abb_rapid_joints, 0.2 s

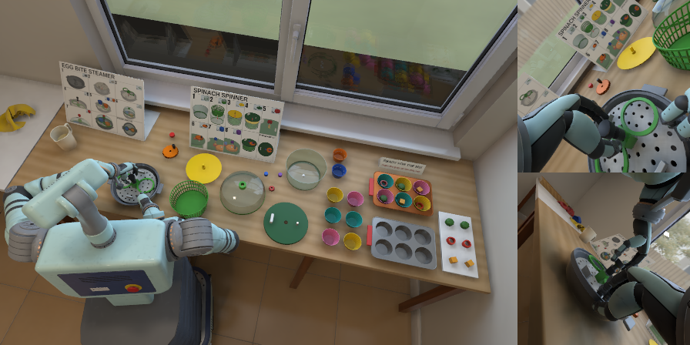R joints 21 23 -63 123 -4 -77 75, 356 32 39, 37 19 -91, 81 41 42, 3, tips 14 32 104, 19 47 105, 4 49 104. L joints 54 48 -57 123 63 -87 76, 445 79 99, -2 1 -100, -87 50 2, 38, tips 13 -14 104, 18 -64 105, 3 -65 105. Torso joints 228. Base. Camera -298 -378 1354, 51 -6 -86, -6 -100 3
T_ROB_R: MoveAbsJ [20.7,22.6,-63.4,123.5,-4.0,-77.2,74.7], vmax, fine, tool0;
T_ROB_R: g_MoveTo 3.3;
T_ROB_R: Set_thumb [13.7,32.1,103.7];
T_ROB_R: Set_index [18.8,47.1,104.7];
T_ROB_R: Set_middle [4.0,48.8,104.4];
T_ROB_L: MoveAbsJ [54.2,48.0,-56.8,122.6,62.9,-87.3,75.9], vmax, fine, tool0;
T_ROB_L: g_MoveTo 38.4;
T_ROB_L: Set_thumb [13.2,-13.6,104.0];
T_ROB_L: Set_index [17.5,-64.2,105.3];
T_ROB_L: Set_middle [3.0,-65.0,104.9];
Set_torso [227.5];
Set_base [0.0,0.0,0.0];

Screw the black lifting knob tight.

T_ROB_R: MoveAbsJ [20.7,22.6,-63.3,123.5,-3.8,-77.4,74.7], vmax, fine, tool0;
T_ROB_R: g_MoveTo 0.0;
T_ROB_R: Set_thumb [17.3,54.5,92.9];
T_ROB_R: Set_index [17.0,34.0,99.0];
T_ROB_R: Set_middle [4.0,44.3,102.4];
T_ROB_L: MoveAbsJ [54.8,39.2,-58.0,122.4,64.8,-117.7,116.4], vmax, fine, tool0;
T_ROB_L: g_MoveTo 32.8;
T_ROB_L: Set_thumb [12.2,-17.1,104.0];
T_ROB_L: Set_index [17.5,-60.2,105.3];
T_ROB_L: Set_middle [3.0,-61.5,105.0];
Set_base [0.0,-0.1,0.0];
